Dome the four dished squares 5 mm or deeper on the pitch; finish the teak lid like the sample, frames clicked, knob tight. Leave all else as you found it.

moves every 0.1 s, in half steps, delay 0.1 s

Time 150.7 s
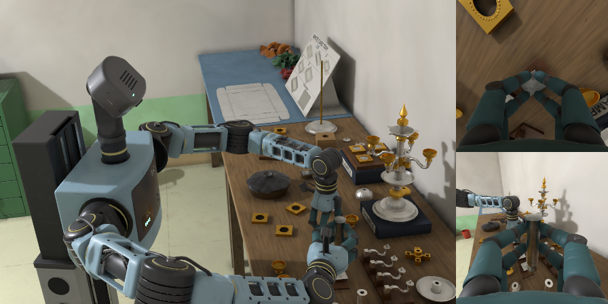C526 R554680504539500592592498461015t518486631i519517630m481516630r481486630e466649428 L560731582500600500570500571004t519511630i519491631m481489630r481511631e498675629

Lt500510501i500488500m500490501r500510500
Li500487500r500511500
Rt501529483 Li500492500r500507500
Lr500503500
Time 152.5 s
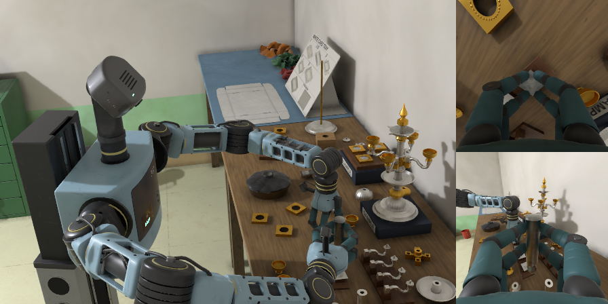C526 R554680504539500592592498461014t519486631i519517630m481516630r481485630e466649428 L560731582500600500570500571004t519509632i519489631m481489632r481511631e498675629

Lt500497499i500501500m500503499r500499500
Lt500493498i500505498m500507497r500494498
Li500506497m500508497r500494497
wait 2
L496496499
L496488499
L496476499
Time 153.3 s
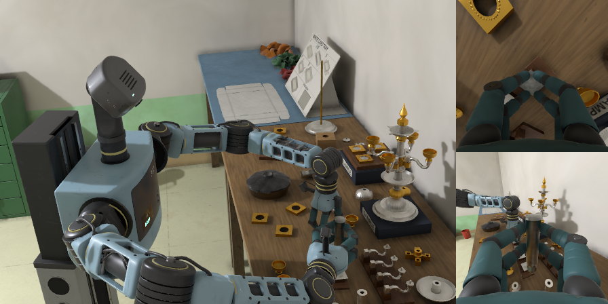C526 R554680504539500592592498461014t519486631i519517630m481516630r481485630e466649428 L560731582500600500570500571003t519509632i519489631m481490631r481511631e498675628

L498466500
L498470502
hold
L498492502
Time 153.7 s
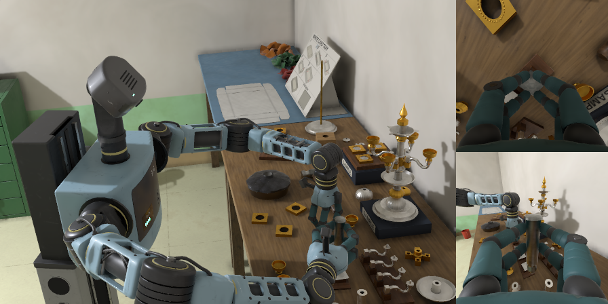C526 R554680504539500592592498461014t519486631i519517630m481516630r481485630e466649428 L560727582500600500570500571003t519508631i519489631m481490631r481511631e498673629

hold
hold
hold
L490476513500502500500
L482454530500504500500
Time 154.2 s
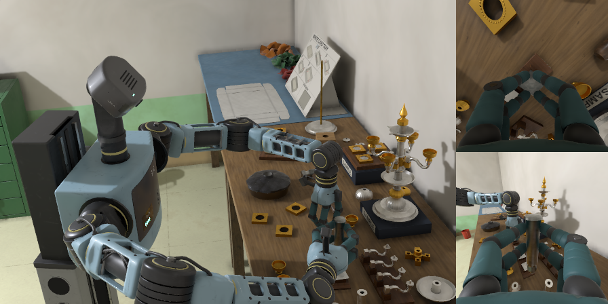C526 R554680504539500592592498461014t519486631i519517630m481516630r481485630e466649428 L560726582500600500570500571003t519508631i519489631m481490631r481511631e498673629

L464444566500510500500
L448450596500514500500
L434460620500518500500
L429468631500520500500
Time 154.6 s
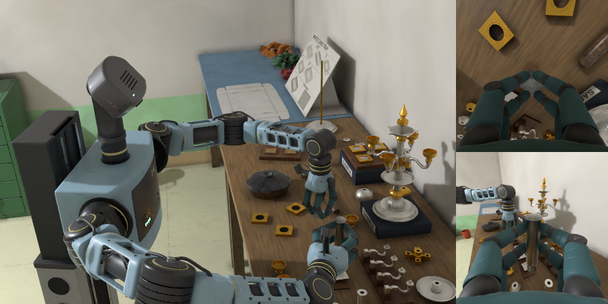C526 R554680504539500592592498461014t519486631i519517630m481516630r481485630e466649428 L555719591501600500573500568003t519508631i519489631m481490631r481511631e494670637

L426474637502522502500
L428476637502522502500
L426476637502522502500
L426474637500522502500
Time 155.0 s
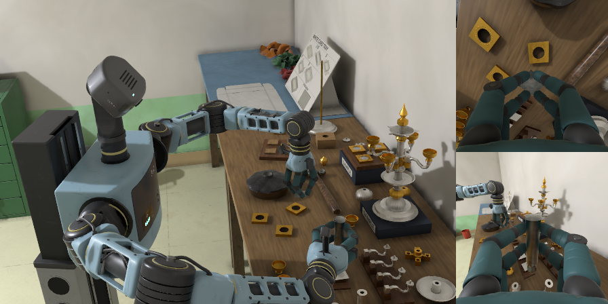C526 R554680504539500592592498461014t519486631i519517630m481516630r481485630e466649428 L544714613501600500581499559003t519508631i519489631m481490631r481511631e478667653

L429474633500522502500
L431476628500520500500
L443480605502516500500
L454484580502512500500
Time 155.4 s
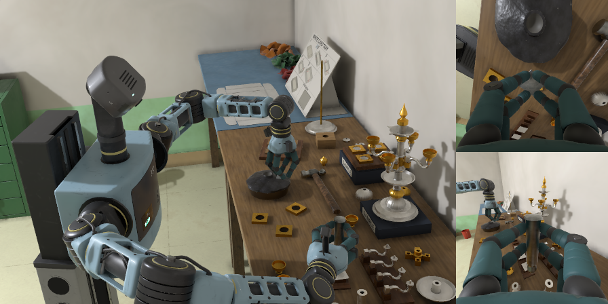C526 R554680504539500592592498461014t519486631i519517630m481516630r481485630e466649428 L532710636501600500588500548002t520508631i519489631m481490631r481511631e459661662

L473490547
hold
hold
hold
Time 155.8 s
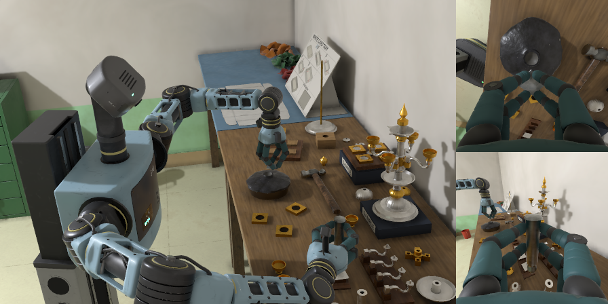C526 R554680504539500592592498461014t519486631i519517630m481516630r481485630e466649428 L526708646501600500590499543002t520508631i519489631m481490631r481511631e451658664

hold
L490508513
L484518526
L479534537
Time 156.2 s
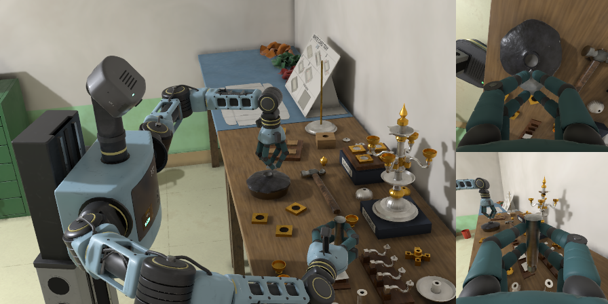C526 R554680504539500592592498461014t519486631i519517630m481516630r481485630e466649428 L526709648500600500590500543002t520508631i519489631m481490631r481511631e451658664

L479542537500502500500
L484544528
L490538515
Rm500457466 L495524503
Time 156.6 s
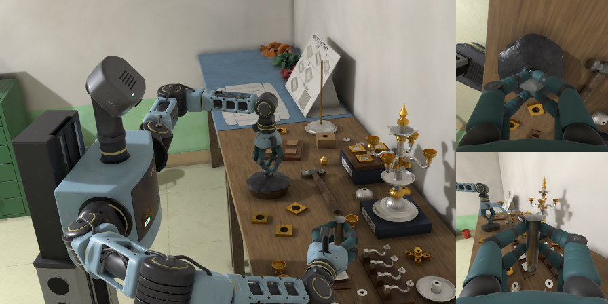C526 R554680504539500592592498461014t519486631i519517630m481516630r481485630e466649428 L523716653500600500590500543002t520508631i519489631m481490631r481511631e447656664

hold
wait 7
L498498498t499497498i500504498m500506497r500496498
Lt499505499i500497499m500498499r500503499
Lt499513500i500489500m500489500r500511500
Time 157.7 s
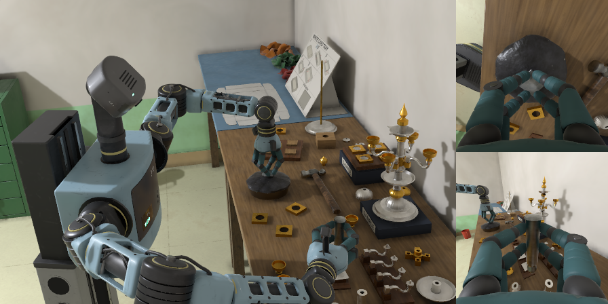C526 R554680504539500592592498461014t519486631i519517630m481516630r481485630e466649428 L523718654500600500590500543002t520508631i519489631m481490631r481511631e447656665

Lt499516500i500486500m500486500r500513500
Li500489501r500511501
hold
hold
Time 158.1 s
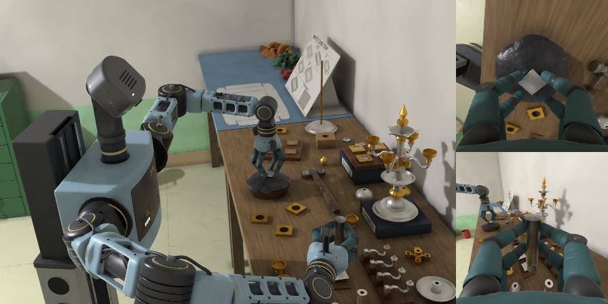C526 R554680504539500592592498461014t519486631i519517630m481516630r481485630e466649428 L523718653500600500590500543028t519523631i519478631m481479631r481522631e447656664

Lr500501500
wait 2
L498472498500498500500t500505500i500495500m500495500r500505500
L503446494500490500500
L518432484500464498500
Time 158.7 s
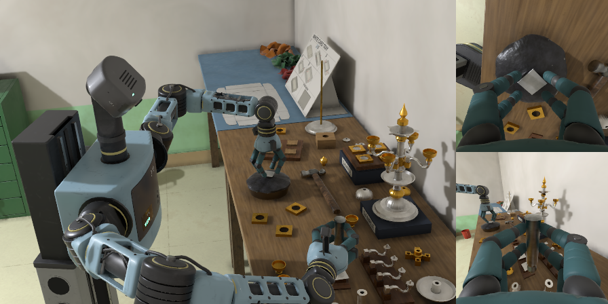C526 R554680504539500592592498461014t519486631i519517630m481516630r481485630e466649428 L523717653500600500590500543034t519525631i519476631m481475631r481525631e447656664

L538440471501432496500
L554466459501406496500
L563490454499392496500
L566506451499386496500
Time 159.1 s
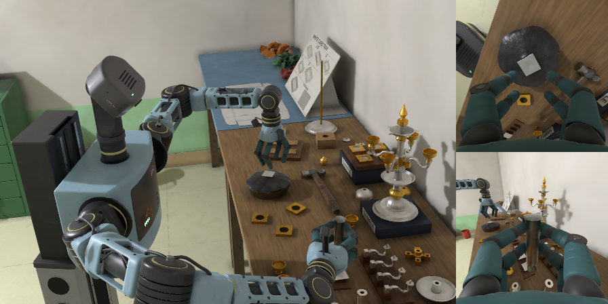C526 R554680504539500592592498461014t519486631i519517630m481516630r481485630e466649428 L528708650502600501572498569042t519529631i519472631m481471631r481529631e452658664

L568512451499384496500e574524478
L568514451499382496500e577520473
L568512451499382496500
L568512451499382496500
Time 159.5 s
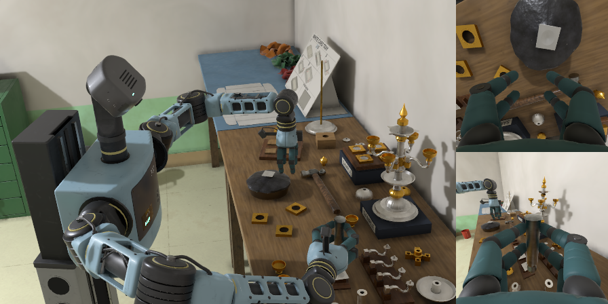C526 R554680504539500592592498461014t519486631i519517630m481516630r481485630e466649428 L540709642503600501514498599042t519529631i519471631m481471631r481529631e465662660

L568512451499384496500
L568512451499384496500
L568512451498384498500
L566514451500382498500
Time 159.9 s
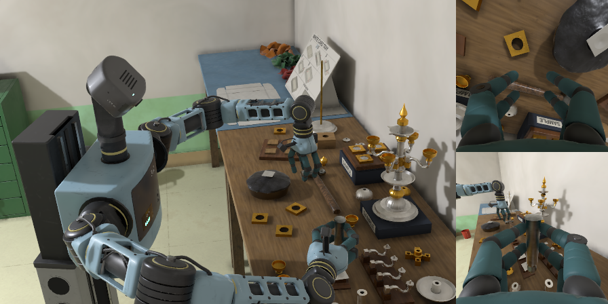C526 R554680504540500592592498461014t519486631i519517630m481516630r481485630e466649428 L552712634503600502448500585042t519529631i519471631m481471631r481529631e477665653

L566514451502384498500e572508433
L565514453502386498500
L563512454505392497500
L552508463505410497500
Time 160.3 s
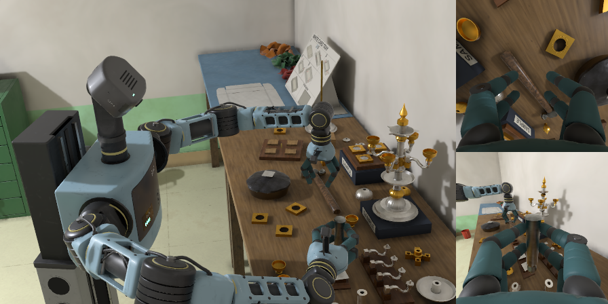C526 R554680504540500592592498461014t519486631i519517630m481516630r481485630e466649428 L564714626500600504406499534042t519529631i519471631m481471631r481529631e490667643

L538506471504430499500
L523502483502458498500
hold
L500500498
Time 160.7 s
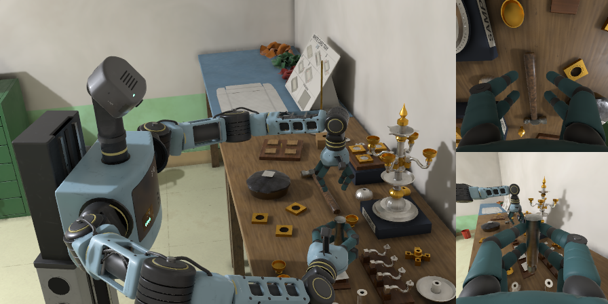C526 R554680504539500592592498461014t519486631i519517630m481516630r481485630e466649428 L572716620498600506401499489042t519529631i519471631m481471631r481529631e497668632

hold
hold
hold
L496514497
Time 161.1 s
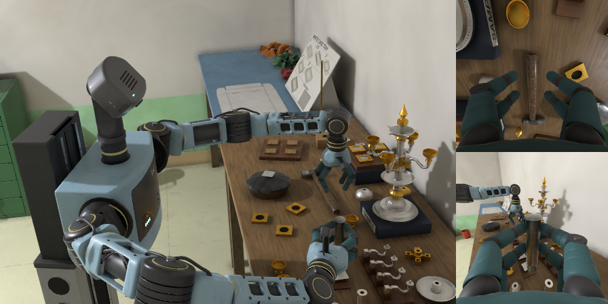C526 R554680504539500592592498461014t519486631i519517630m481516630r481485630e466649428 L572716620499600506401500487042t519529631i519471631m481471631r481529631e498668632

L497530495500498500500
L497550493
L499560494498498498500
L497566495498498498500
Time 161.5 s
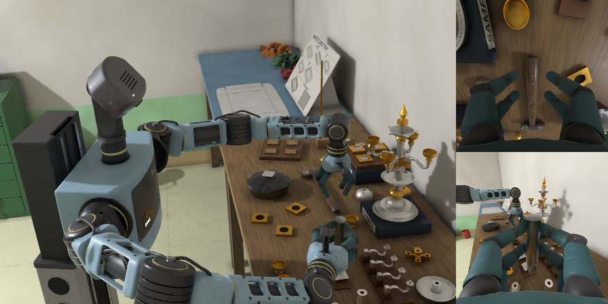C526 R554680504539500592592498461014t519486631i519517630m481516630r481485630e466649428 L572722619499600506401499486042t519529631i519471631m481471631r481529631e498669631

L496566499
L496556501
L497542504
Rt499529483i501457468m501457467r501541469 L498524502
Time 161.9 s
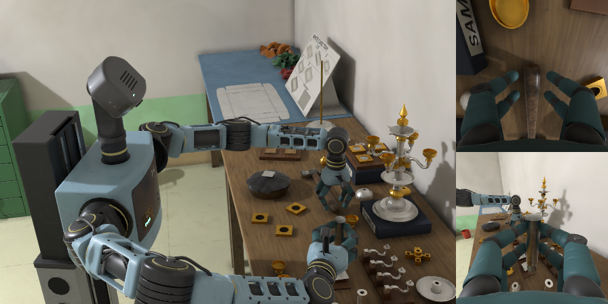C526 R554680504539500592592498461014t519486631i519517630m481516630r481485630e466649428 L572733619499600505401500485042t519529631i519471631m481471631r481529631e497674631

hold
hold
Li500499500
hold
hold
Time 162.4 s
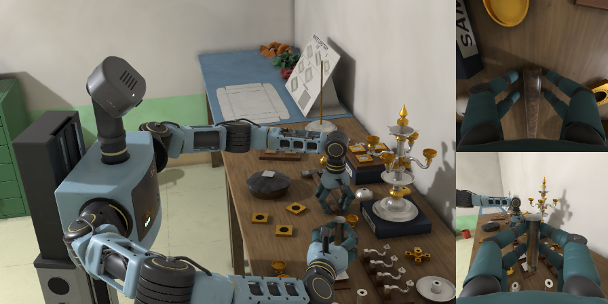C526 R554680504539500592592498461014t518486631i519517630m481516630r481485630e466649428 L572735619500600505401500485042t519529631i519471631m481471631r481529631e497675630

hold
Lt500496500i500505500m500505500r500495500
hold
Lt500496500m500505500r500495500
Lt500496500i500505500m500505500r500495500
Lt500496500i500505500m500505500r500495500
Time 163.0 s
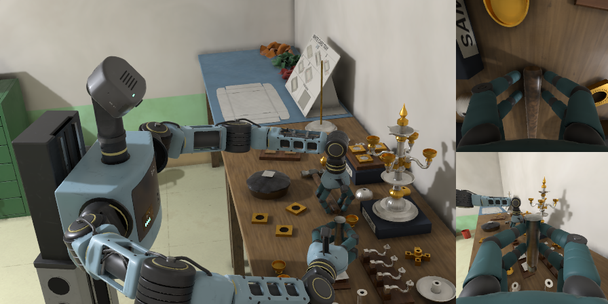C526 R554680504539500592592498461014t518486631i519517630m481516630r481485630e466649428 L573735619500600505401501485034t519525631i519475631m481476631r481524631e497675630

Lt500496500i500505500m500505500r500495500
Lt500496500i500505500m500505500r500495500
Lt500496500i500505500m500505500r500495500
Lt500496500i500505500m500499500r500500499
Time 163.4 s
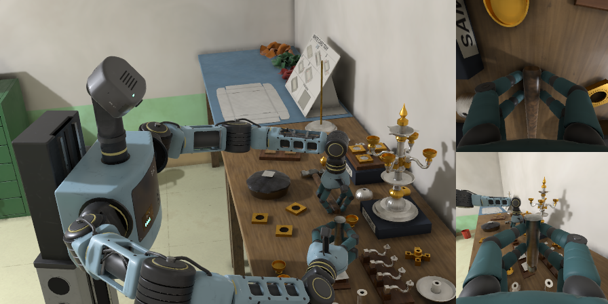C526 R554680504539500592592498461014t518486631i519517630m481516630r481485630e466649428 L573735619500600505401501485025t519520631i519479631m481480631r481520631e497675630

Lt500495499i500510497m500510497r500490497
L496500499t500482492i500530485m500531485r500469485
Lt500470483i500545469m500546468r500455469
Lt500467480i500547463m500548462r500452462
hold
Lt500469481i500547463
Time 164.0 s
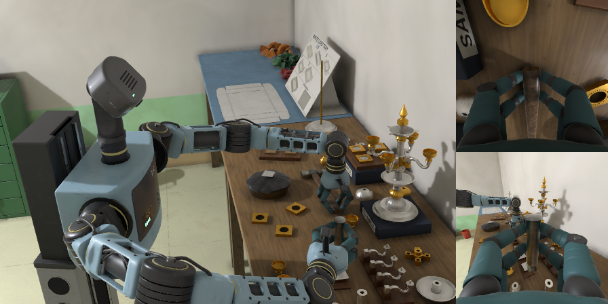C526 R554680504539500592592498461014t518486631i519517630m481516630r481485630e466649428 L572735619500600505401500485019t519517630i519482631m481482631r481517631e497675631

hold
hold
L498478500
L498454502
L499422506
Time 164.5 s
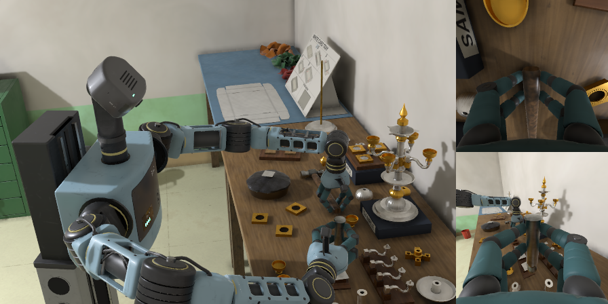C526 R554680504539500592592498461014t518486631i519517630m481516630r481485630e466649428 L572733619500600506401500485019t519517629i519482631m481482631r481517631e497675631

L500400516e505454505
L501396536
L504404555
L504430559
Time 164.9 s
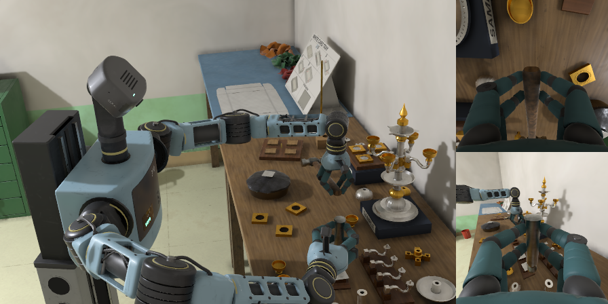C526 R554680504539500592592498461014t518486631i519517630m481516630r481485630e466649428 L573718623500600504401501485019t519517629i519482630m481482631r481517631e497669633

L505454551
L501476533
hold
hold
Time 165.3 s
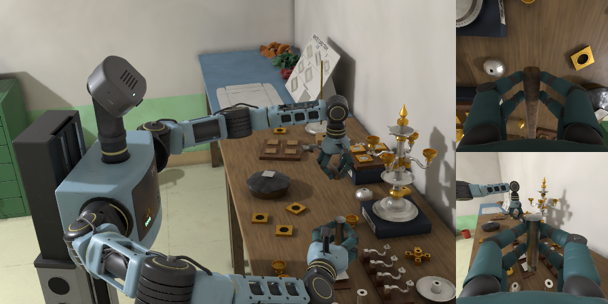C526 R554680504539500592592498461014t518486631i519517630m481516630r481485630e466649428 L574711631500600503401500485019t519517629i519482630m481482631r481517631e498664632

hold
hold
Lt500470483m500547461
hold
L494496499
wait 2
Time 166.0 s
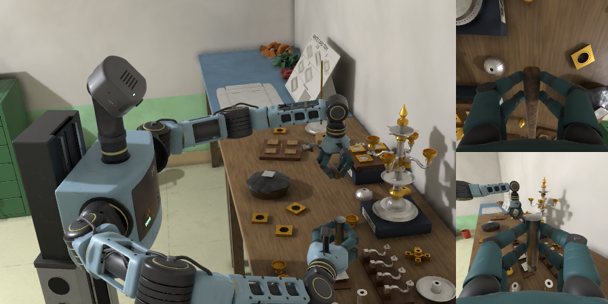C526 R554680504539500592592498461014t518486631i519517630m481516630r481485630e466649428 L574711631500600503401500485019t519517629i519482630m481482631r481517631e498664632

hold
hold
B499502506
B498505516
B497508528
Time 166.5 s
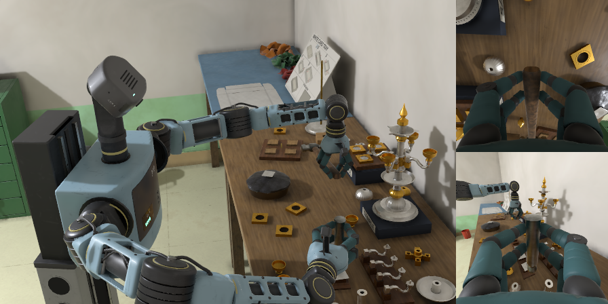C526 R554680505539500592592498461014t518486631i519517630m481516630r481485630e467649428 L574711632500600504401500485019t519517629i519482630m481482631r481517631e497664633

B496511539
B495514550
B494516559
B493518566
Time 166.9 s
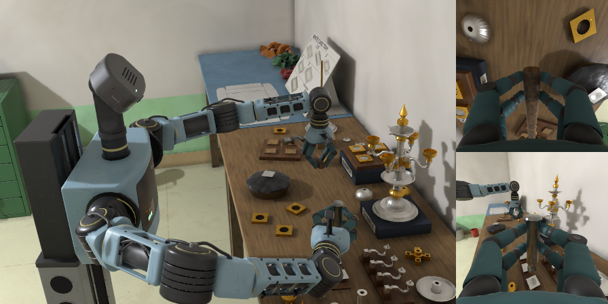C526 R556680525529500596596498471014t518486631i519517630m481516630r481485630e477649439 L562711653499600504403500474019t519517629i519482630m481482631r481517631e485664646

B492520572
B492521577
B491522580
B491522581
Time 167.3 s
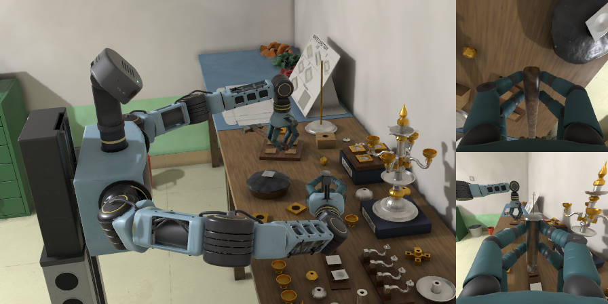C526 R554680563508500600600498492014t518486631i519517630m481516630r481485630e495649463 L533711690499600503411500455019t519517629i519482630m481482631r481517631e460664667

B491522580
B492521578
B492520573
B493518567
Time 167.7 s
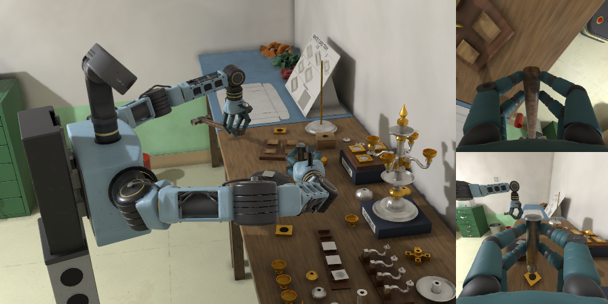C526 R544680600488500599599498512014t518486631i519517630m481516630r481485630e508649494 L497711720498600503422500437019t519517629i519482630m481483631r481517631e426664684

B493516559
B495514550
B496512540
B497508529
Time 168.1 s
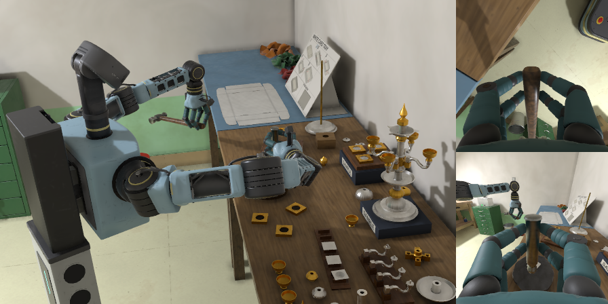C526 R526680634468501595595498532014t518486631i519517630m481516630r481485630e513649518 L456711742498600502437500423019t519517629i519482630m481483631r481517631e398664691

L501496496503500505500 B498505517
hold
hold
Lt500470484m500547460
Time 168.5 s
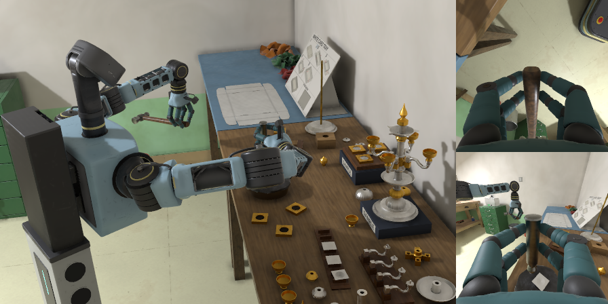C526 R520680643462500593593498538014t518486631i519517630m481516630r481485630e513649527 L443711747497600502441500419019t519517629i519482630m481483631r481517631e389664693

hold
hold
hold
hold
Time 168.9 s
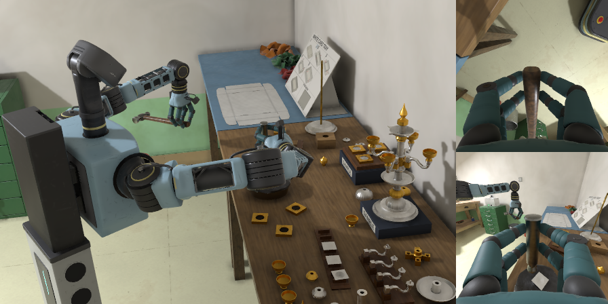C526 R520680643462500593593498538014t518486631i519517630m481516630r481485630e513649526 L444711747497600502441500419019t519517629i519482630m481483631r481517631e389664693

hold
R503516508 L504482474495514493500
R507538523 L509470453486530484500
R511564538 L515454423478550473500
R512580544 L520444404473562466500
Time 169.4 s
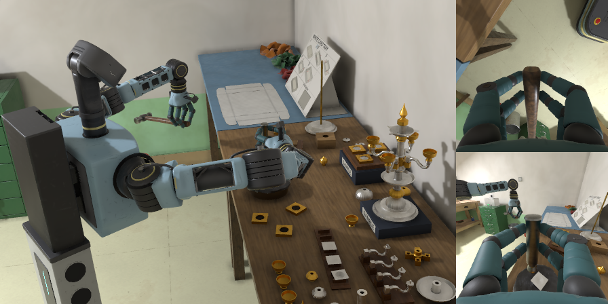C526 R521683644462500593593498538014t518486631i519517630m481516630r481485630e513650529 L445709743502600499436500423019t519517629i519482630m481483631r481517631e387665693

R513578538 L524436388471570460500
R508564527 L525432382470574455500
R504538513 L525430380471574451500
R501518504 L525430380471574449500
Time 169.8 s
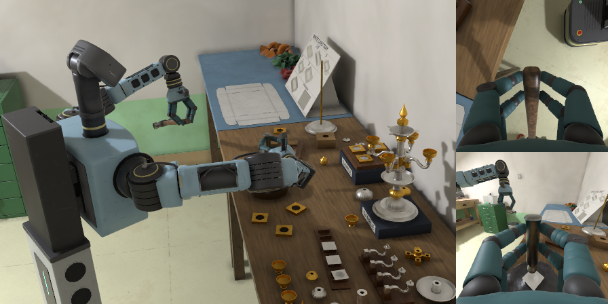C526 R523695651462500592592498538014t518486631i519517630m481516630r481485630e514659539 L449700727520595478413508451019t519517629i519482630m481483631r481517631e378666694

L527432381471572447500e490510499
L527432381472570443500
L529432381472566441500
L529432381473564438500
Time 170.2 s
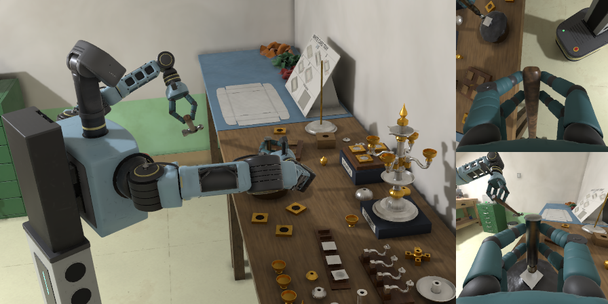C526 R523698652462500593593498538014t518486631i519517630m481516630r481485630e514661541 L454689706533581451406531487019t519517629i519482630m481483631r481517631e374668694

L529432379473560436500
L529432379473558432500
Rt501529483m499457468 L532432377472554429500
L532432377472552427500
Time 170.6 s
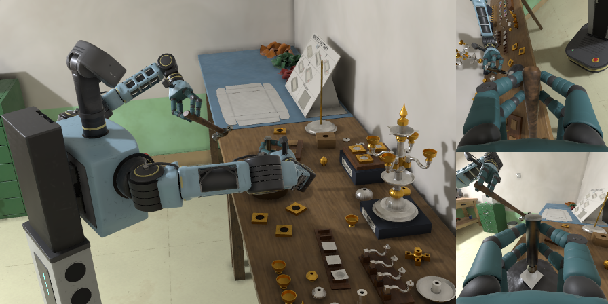C526 R523698652462500593593498538014t518486631i519517630m481516630r481485630e514660541 L460678686536558427422562511019t519517629i519482630m481483631r481517631e376673693

L532432375470548425500e543544484
L532432375469544423500e549548479
L532438375467540421500e557554472
L529448381468536425500t499471485r500453461e564560465
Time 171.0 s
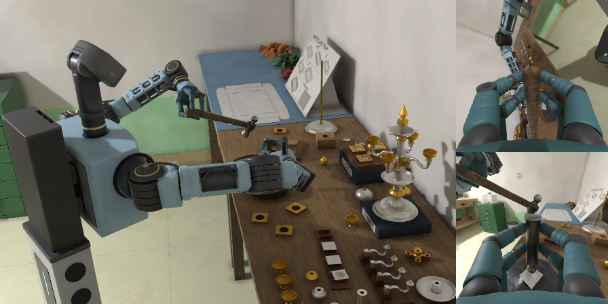C526 R524698652462500593593498538014t519486631i519517630m481516630r481485630e514660541 L465667665530530409457589515019t519517629i519482630m481483631r481518631e382680691

L522480404474528438500e553556465
L516510434482518455500e535548469
R496496497 L507520465490510474500
hold
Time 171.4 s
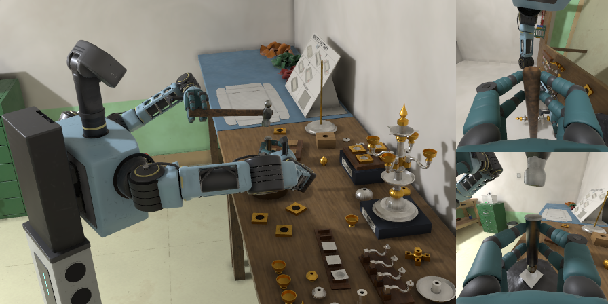C526 R524698652462500593593498538014t519486631i519517630m481516630r481485630e514660541 L470662648519506402493600504019t519517629i519482630m481484631r481518631e391690686

hold
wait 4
L496498499
L496498499501500494500
hold
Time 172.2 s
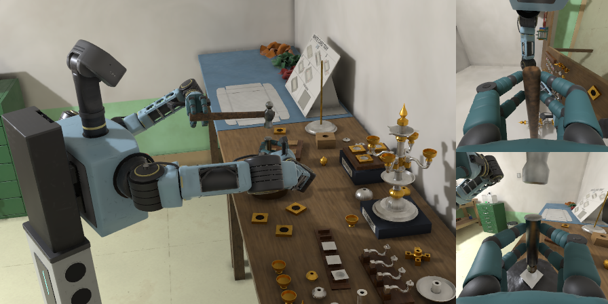C526 R523698652462500593593498538014t519486631i519517630m481516630r481485630e514660541 L470664647518503402497600502019t519517629i519482630m481484630r481518631e391691684

hold
hold
R496510497498500498500 L496520497501500494500
R496522499 L494542497501500492500
R496522499 L494558499501500490500
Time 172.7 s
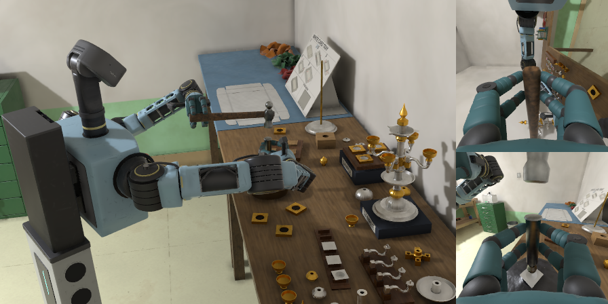C526 R523699652462501593593498538014t519486631i519517630m481516630r481485630e514660541 L470665647518502402498600502019t519517629i519482630m481484630r481518631e391692684

L494556499502500488500
L494538499
L494518497501500492500
hold
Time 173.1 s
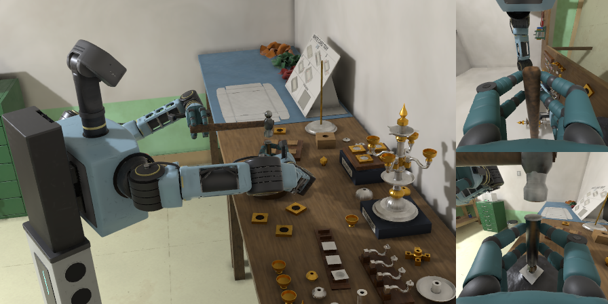C526 R523702652462501593593497538014t519486631i519517630m481516630r481485630e513662542 L469674647518502402502600502019t519517629i519482630m481484630r481518631e389696682

L498498498501500494500
R498498498
hold
hold
R496500497
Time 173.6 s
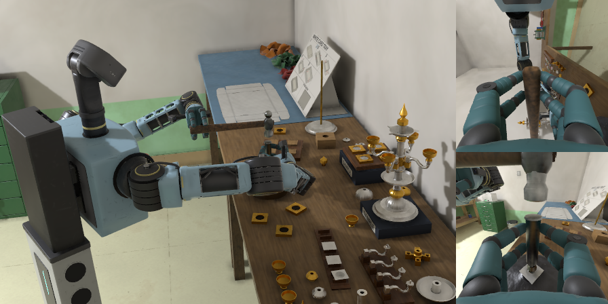C526 R523702652462501593593497538014t519486631i519517630m481516630r481485630e513662542 L470674647518502402503600502019t519517629i519482630m481484630r481518631e389696682

R496502497
R498504498
R498504498
R498506498
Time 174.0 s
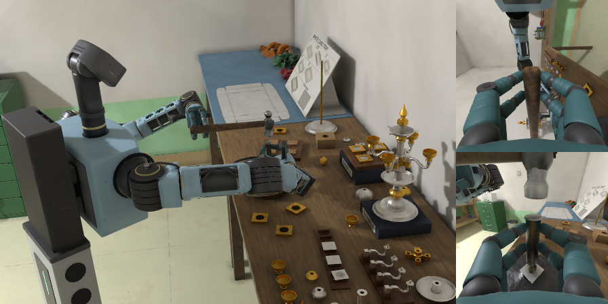C526 R523702652462501593593497538014t519486631i519517630m481516630r481485630e513662542 L469674647518502402503600502019t519517629i519482630m481484630r481518631e389696682

R498508498
R498506498
R498504498
hold
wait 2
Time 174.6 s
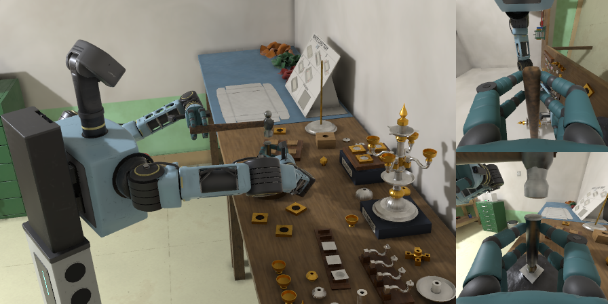C526 R523702652462501593593497538014t519486631i519517630m481516630r481485630e513663542 L469674647518502402503600502019t519517629i519482630m481484630r481518631e389696682

L483430494505500468500e501484510
R500502498 L465354489509500439500e510468518
L449258487514500401500m500544462r500451460e537440523
L447238488515500393500e562424519
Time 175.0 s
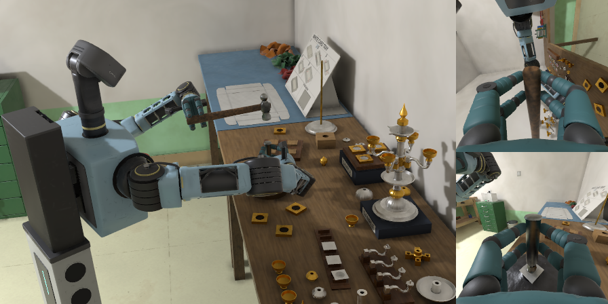C526 R523702652462501593593497538014t519486631i519517630m481516630r481485630e513663542 L466661646518502402521598505019t519517630i519482630m481485630r481519631e389694684

R498502498 L479400493506500456500e525474506
L518622501492500541500e471540488
L553806510483500609500i500545465m500546461e446588470
L557842510481500622500e465582463
